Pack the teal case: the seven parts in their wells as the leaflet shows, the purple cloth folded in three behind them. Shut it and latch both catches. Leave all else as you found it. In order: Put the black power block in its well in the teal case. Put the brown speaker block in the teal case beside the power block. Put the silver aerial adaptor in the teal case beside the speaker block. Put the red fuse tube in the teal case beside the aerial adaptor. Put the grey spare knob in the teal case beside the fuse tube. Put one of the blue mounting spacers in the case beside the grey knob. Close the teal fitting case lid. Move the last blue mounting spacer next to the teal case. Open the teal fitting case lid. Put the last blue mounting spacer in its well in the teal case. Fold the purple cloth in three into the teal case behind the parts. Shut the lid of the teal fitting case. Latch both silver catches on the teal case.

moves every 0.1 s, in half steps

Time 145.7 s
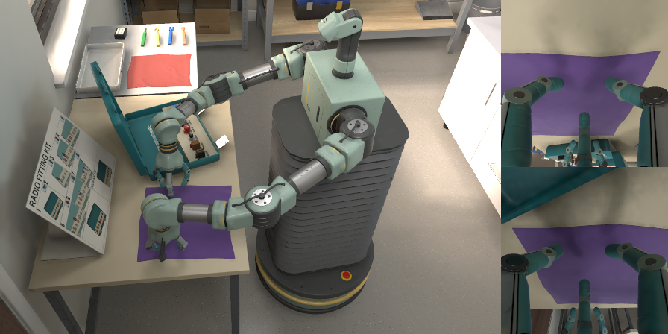C547 R439804511502597474589487456064t500460646i535520646m466520647e476754585 L442804456499597526416513447064t500540647i535480647m466480647e514741442

R501530501 L503530503
L503516503
R503506503
hold
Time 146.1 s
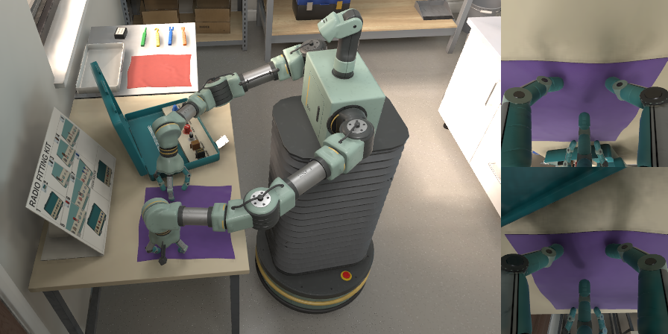C547 R439807510502597474589487456064t500460646i535520646m466520647e477757585 L442807456499597526416513448064t500540647i535480647m466480647e514743443

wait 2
L503498503
R503500503 L503500503
R501504501 L503504505
R503506500 L503506505
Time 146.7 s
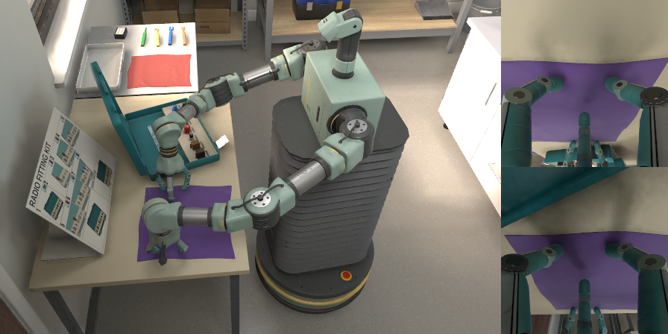C547 R439808511501597474589487456064t500460646i535520646m466520647e477757585 L442808456499597526416513447064t500540647i534480647m466480647e514744443

R503508500 L503506505
R503508500 L503506505
hold
R501508501500500500500
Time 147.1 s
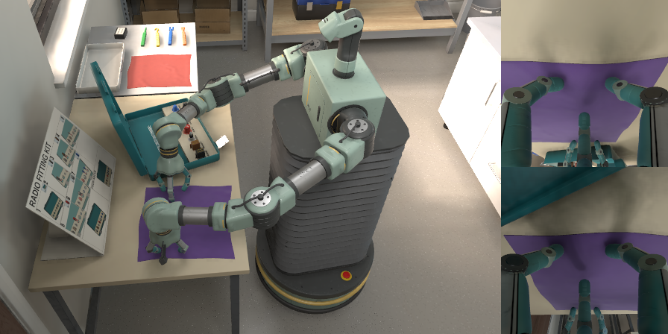C547 R439808510501597474589487456064t500460646i535520646m466520647e477757584 L442808457498597526416513447063t500540647i534480646m466480647e513744444

hold
Rt500500501i500500501
hold
L503506503
Rt500504500i497498501m504498500 Lt500496500i497502500m504503499
Rt500505500i496498501m505497500 Lt500495500i496502500m505503500
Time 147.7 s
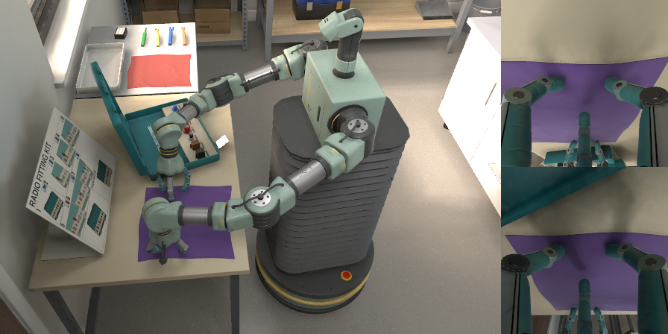C547 R439808510501597475589488456061t500462647i534520646m467519647e477757584 L442808457498597525416512447060t500538647i533480646m467481647e513744444

R503506503t500505500i496497500 L503506500
R502506504t500505500i496497500m505497500 Lt500495500i497503500m504502500
R502506507t500505500i496497500m505497500 L504506498t500495500i497503500m505503500
R502508507t500505500i497497500m505497500 L504508498i497503500
